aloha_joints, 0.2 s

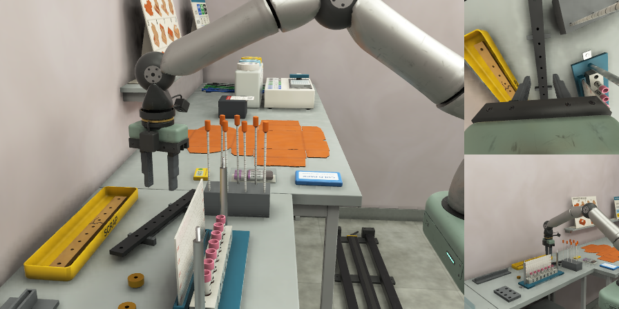R joints 8 48 15 70 -12 64 -66, 683 0 99, 0 0 -100, -96 29 0, 46. Torso joints 533. Camera 451 895 442, 9 -95 -30, -100 -9 0
[0.143, 0.843, 0.256, 1.215, -0.209, 1.109, -1.150, 0.42, 0.533]

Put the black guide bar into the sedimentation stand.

[0.143, 0.869, 0.251, 1.231, -0.215, 1.066, -1.147, 0.42, 0.533]
